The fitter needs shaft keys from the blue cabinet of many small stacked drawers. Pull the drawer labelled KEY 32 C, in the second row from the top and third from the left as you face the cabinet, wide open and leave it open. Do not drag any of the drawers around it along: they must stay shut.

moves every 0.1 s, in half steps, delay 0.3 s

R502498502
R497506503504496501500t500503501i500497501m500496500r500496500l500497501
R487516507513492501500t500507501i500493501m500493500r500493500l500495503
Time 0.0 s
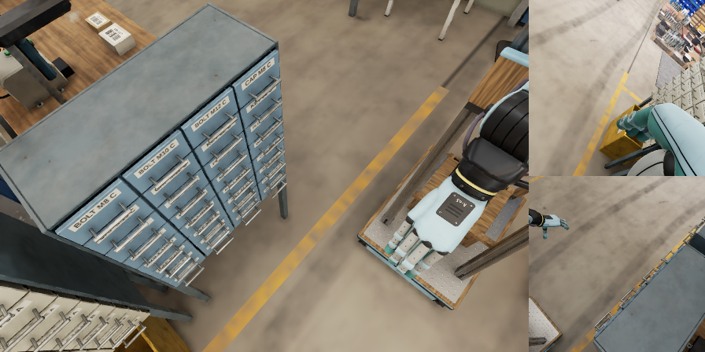C562 R558640284500600500430500428096t515488623i521606624m504606625r487607622l472604602e647555358

R473528516523484501500t500510501i500490501m500490500r500490500l500493504
R457536528533478499500t500511500i500490500m500490500r500490500
R441540541539472500500t500510500i500490500m500489500r500490500l501494503
R431542551543470499500t500510500i500490500m500489500r500490500l501493503
R426540557543468501500t500511500i500490500m500489500r500489500l500491503
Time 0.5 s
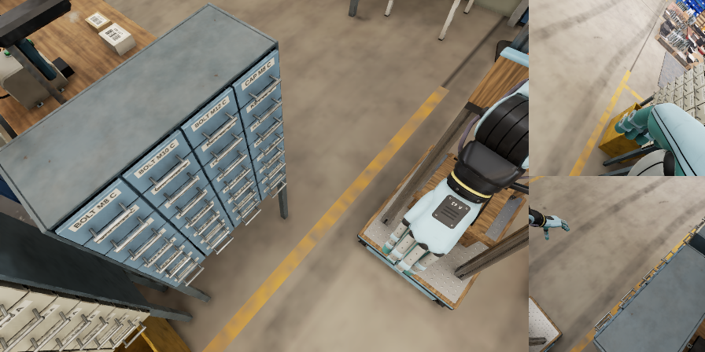C562 R555643286499600507434505425085t515497624i521596626m504597625r488598622l472598606e643556355

R425538561545470501500t500511500i500490500m500489500r500489500l500490502
R423536563543470501500t500511500i500489500m500489500r500489500l500490500
R421536564543470501500t500510500i500489500m500489500r500489500l500490499
R423536563543468501500t500508500i500495500m500495500r500495500l500491499
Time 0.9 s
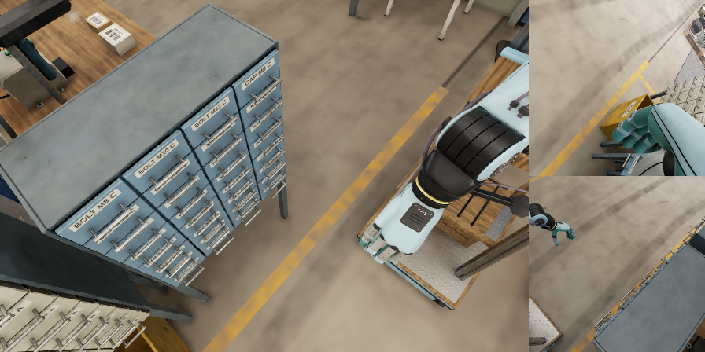C562 R544650294497595530447523418059t515510624i521583626m504584625r488584622l472588609e632559350

R423534563545468501500t500502500i500496500m500496500r500496500l500496500
R424534565545470501500t500503500r500498500l500496500
R424532567543470501500t500503499i500496499
R424534567543470501500t501512498i500493499m500496499
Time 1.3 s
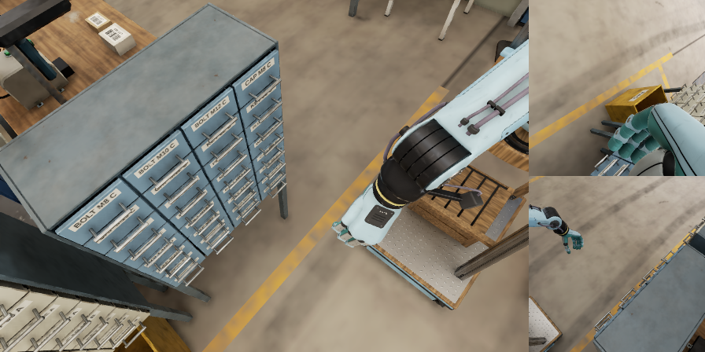C562 R532655305489586550461543418036t515521624i521572626m504573625r488573622l473575609e621564345

R424532567543468501500t500501500i500499500m500499500
R424534565544468503500i500502501
R424532567543468501500
R426532567543470501500i500502500m500501500
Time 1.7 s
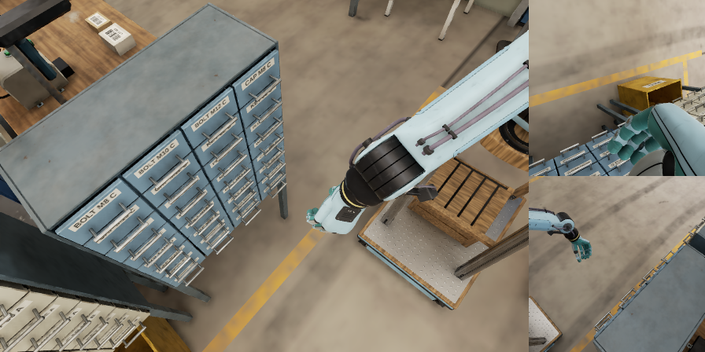C562 R519660316480572567474562426025t516528623i521567625m504569625r488571622l472573609e611570340

R425532569545470501500t500499500
R425532569546470503500
R425532569544468503500
R425532569543468501500
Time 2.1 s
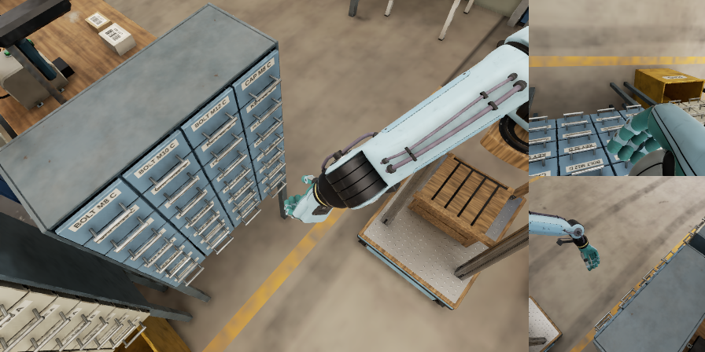C562 R506665327467554577486578439031t515524624i521570626m504570625r488571622l472573609e603576336

R427532571543468501500
R425532571543468501500
R427532571543468501500
R427530571543468501500
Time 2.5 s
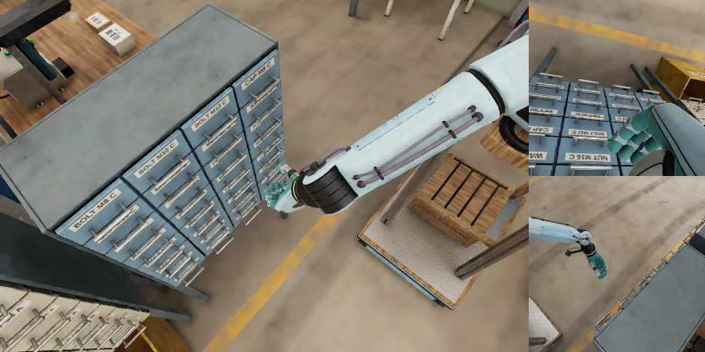C562 R493670339453535581494590458032t515524624i521570625m504570625r488571622l472573609e595584333

R433530567543468501500
R441528560541472501500
R453524547535474501500
R470516531525482501500
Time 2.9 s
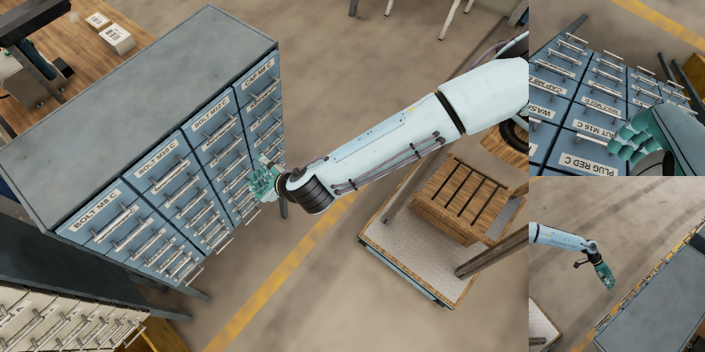C562 R480675350439515578499598480032t515524624i521570625m504570625r488571622l472573609e588592330

R485506517515488501500
hold
R501498504
hold
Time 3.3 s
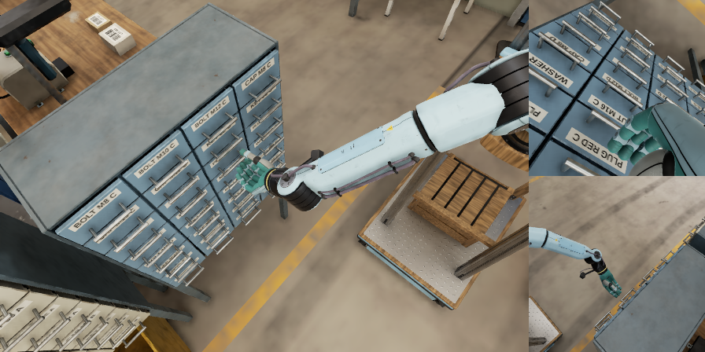C562 R471678357429502571500600498032t515524624i521570625m504570625r488571622l472573609e585598327

hold
hold
hold
R504496501
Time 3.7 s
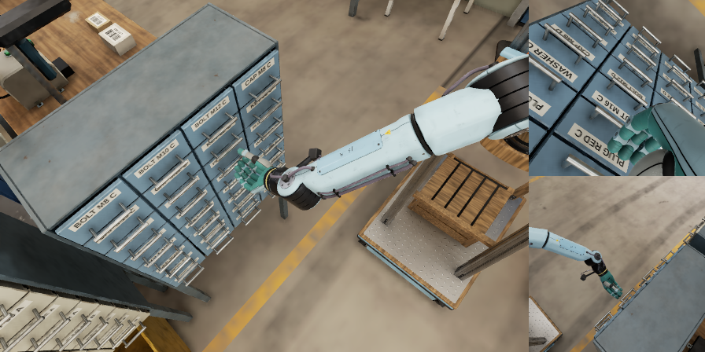C562 R471678357428500570500600500032t515524624i521570625m504570625r488571622l472573609e585598327

R506494501
hold
R504496501
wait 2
R491496516
R478494533
R467494546500502500500
R463494547t500501500i500498500m500498500r500498500l500498500
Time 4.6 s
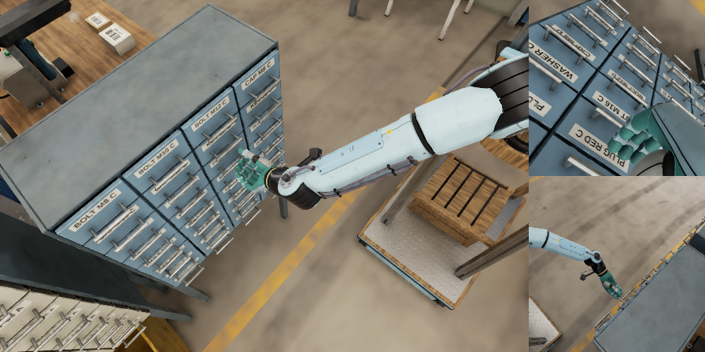C562 R471678358428500570500600500032t515524624i521570625m504570625r488571622l472573609e585598327

R468494540t500504500i500495500m500495500r500495500l500495500
R474494532i500495500r500495500l500495500
R486496519t500504500i500495500m500495500r500495500l500495500
R494498509t500504500i500495500m500495500r500495500l500495500
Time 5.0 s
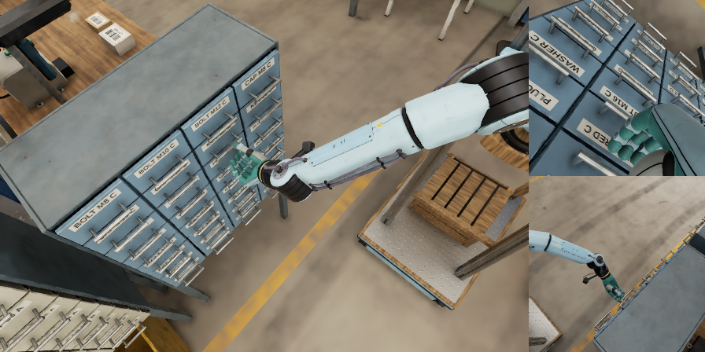C562 R466678364429500570500600500030t515524624i521569625m504569625r488570622l472571609e581600331

Ri500495500m500495500r500495500l500495500
Rt500504500i500495500m500495500r500495500l500495500
Rt500504500i500495500m500495500r500495500l500496500
Rt500504500i500494500m500495500r500499500l500496500
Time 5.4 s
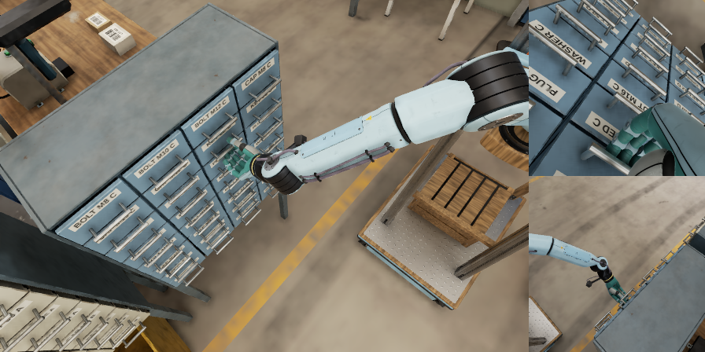C562 R463678367429500570500600500018t515529624i521563625m504563625r488563622l472565609e579601333

Rt500504500i500499500m500497500l500496500
Rt500504500m500500499r500501499l500495500
Rt500504500i500500499m500501499l500495500
Rt500504500l501496500
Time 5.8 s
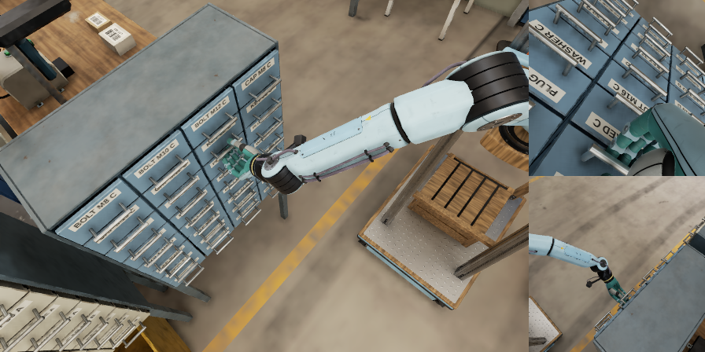C562 R463678367429500570500600500009t515534624i521558626m504558626r487560622l472559609e579601333

R509494492t500504500l501500500
R519494484t500504500
R534494468t500504500
R548496455t501511495i499492497m500496498r500499500l500499500
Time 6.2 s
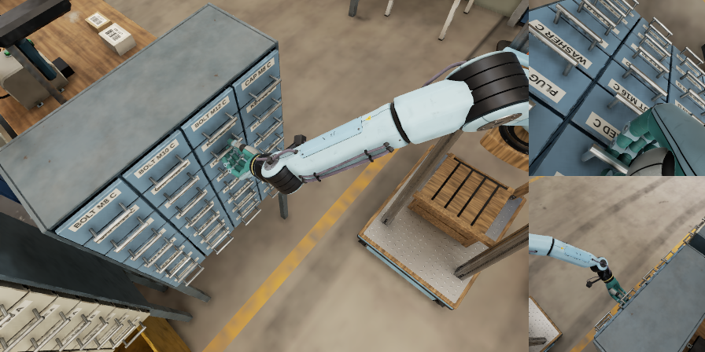C562 R463678367429500570500600500005t515539624i521559626m504559625r487561621l472556610e579601333

R561496442t503525487i499484494m500492496r500497499l500498499
R570496434t505535478i499478490m501488494r501495498l501497499
R575496429t505533480i499480491m501490495r501495498
R576496427m501491496
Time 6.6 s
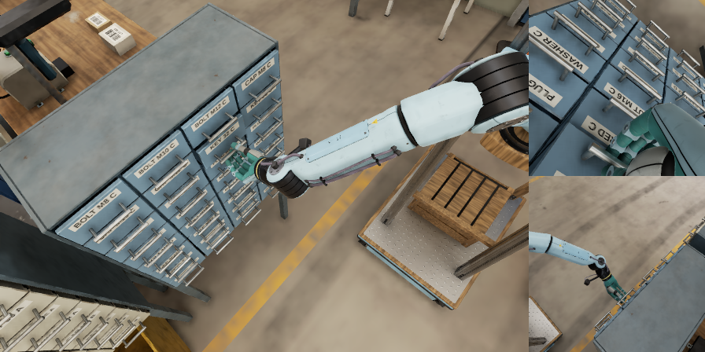C562 R468678363429500570500600500001t516542624i521558625m504559625r487562621l472557610e583598329

R576496427t505531482
R576498427
R576498427
R576498427
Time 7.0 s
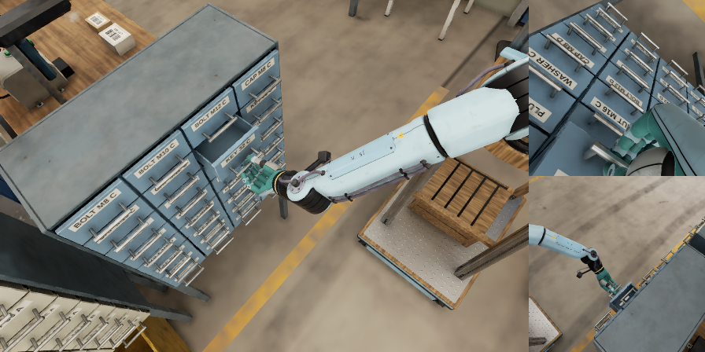C562 R479678352428500569501600501000t516545622i519556624m505557624r488560621l472557609e591594322

R571496432
R564496437
R553498450
R539498463
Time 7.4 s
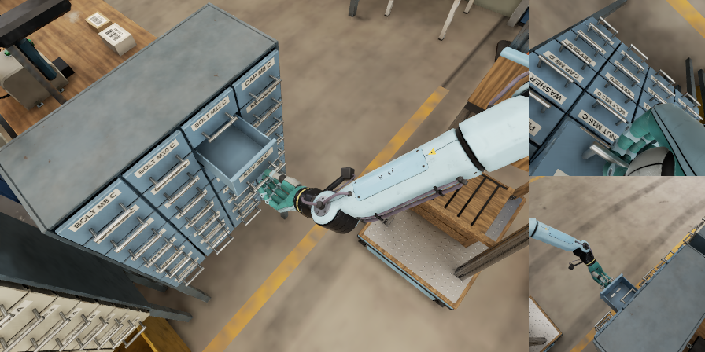C562 R491678340428500570501600501000t516545623i519556624m505556624r488560621l473557609e599590316

R524498479
hold
hold
R503496497
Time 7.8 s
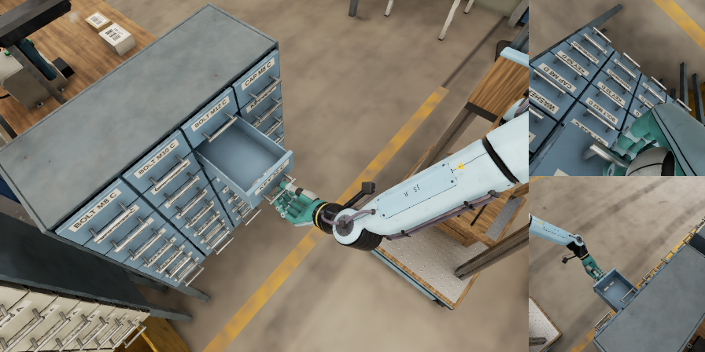C562 R498678333428500570501600501000t516544623i519556624m505556624r488560621l473557609e603589313

hold
Rt503530482m500493497l500496499
hold
Rt502518492i501489496m500496498r500498499l500498499
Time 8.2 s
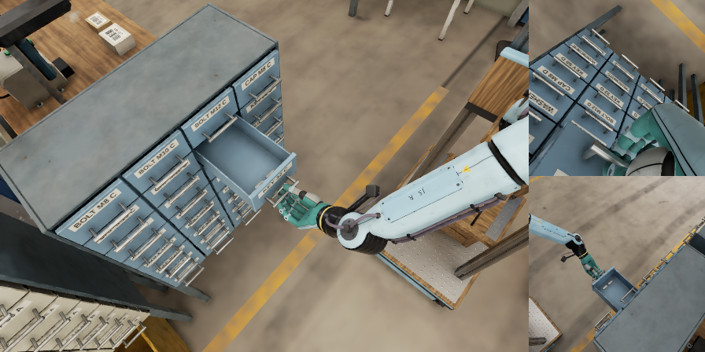C562 R499678332428500570501600501000t516545623i519556624m505556624r488560621l473557609e604589313

Rt500502500i500499500m500499500r500499500l500499500
Rt500499500i499500500m500501500r500501500l500501500
Ri499500500
Rt500500499i500500499m500501499r500501500l500502500
Rt500500499i500500499m500501499r500501500l500502500
Rt500496499i500504499m500504499r500505500l500504500
Rt499487501i500509500m500509500r500508500l499510500
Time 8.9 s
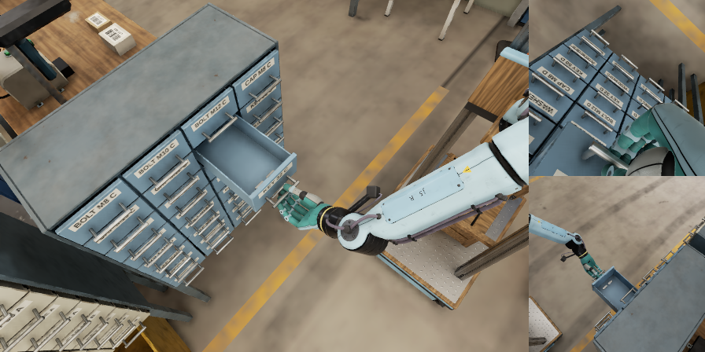C562 R499678331429500570501600500001t516542623i519559625m505558625r488562621l473558609e604589313

R502498502i501510501m500509501l499510500
Ri501505501m499504501r500503500l500506500
R507498496t500494501i501502501m499502501r500502500l500503500
R518498488t500493501i501504500m500504500r500505500l500505500
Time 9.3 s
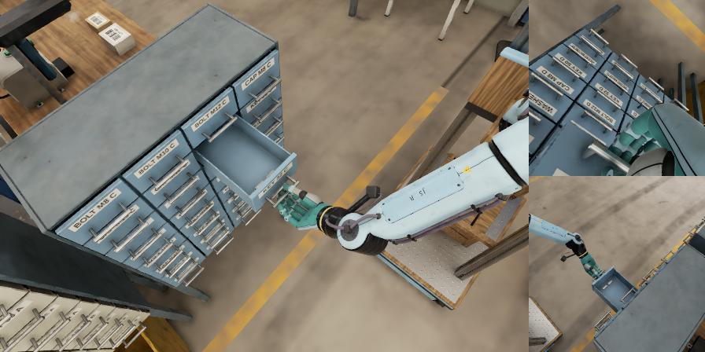C562 R499677331429500570500600500016t515534623i519565625m505565624r488568621l473565609e604589313

R533498471t500490501i501508500m500508500r500509500l500508500
R551498452t500489500i500510500m500510500r500511500l500510500
R568498436t500489500i500511500m500511500r500511500l500510500
R577498429t500489500i500510500m500510500r500510500l500509500e541486479
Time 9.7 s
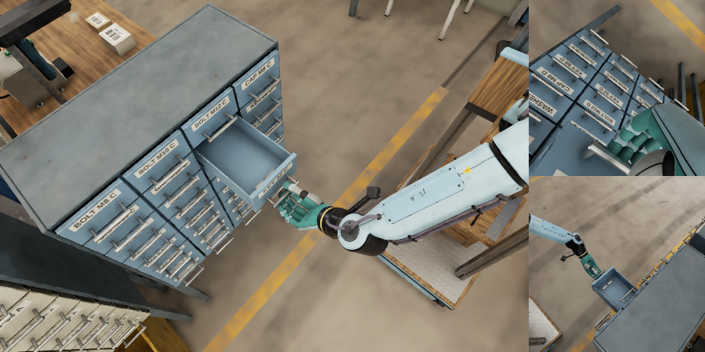C562 R500677330429500570500600500031t515525624i521571625m504570625r488573621l473572609e605588312

R573498431t500493500i500506500m500506500r500505500
R562498444i500501500m500502500r500501500l500503500
R543498460
R526498478i500499500r500498500
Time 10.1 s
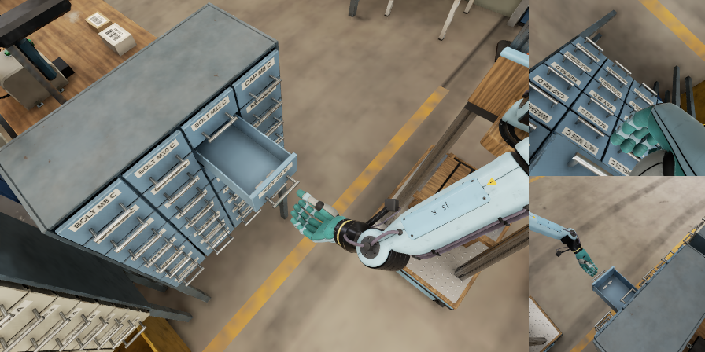C562 R510677321429500570500600500057t515511625i521584626m504583625r488586621l473585609e611586309

hold
hold
R502496500
hold
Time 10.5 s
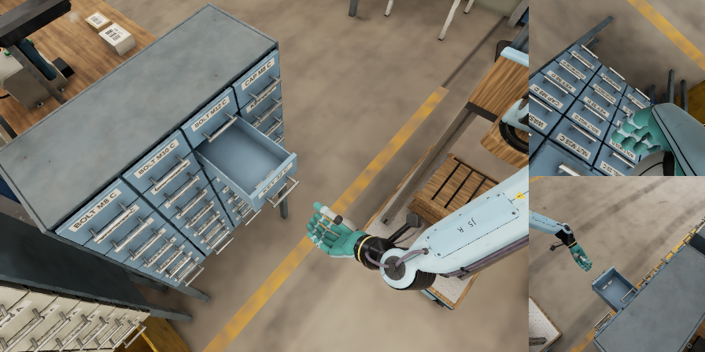C562 R517678314429500570500600500060t515510625i521584626m504584625r488586621l473587609e614586307

hold
hold
hold
hold
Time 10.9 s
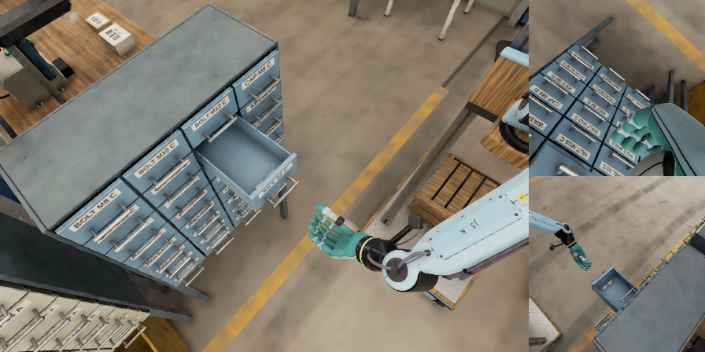C562 R517677314429500570500600500060t515510624i521584626m504584625r488585621l473587609e614586307

hold
hold
hold
hold
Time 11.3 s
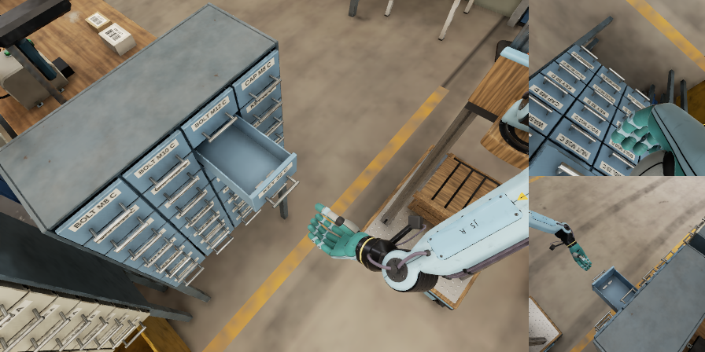C562 R517677314429500570500600500060t515510624i521584626m504584625r488585621l473587609e614586307

hold
hold
hold
hold
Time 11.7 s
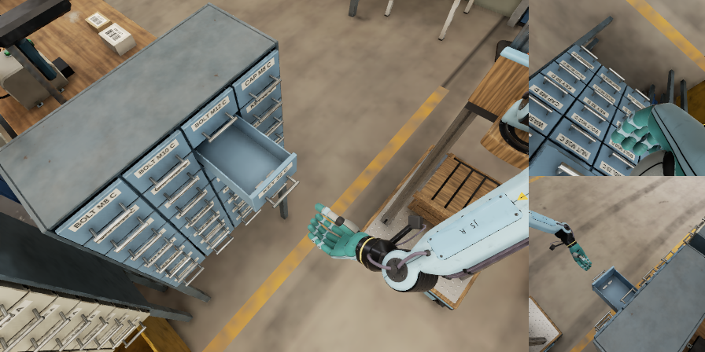C562 R517677314429500570500600500060t515510624i521584626m504584625r488585621l473587609e614586307

done
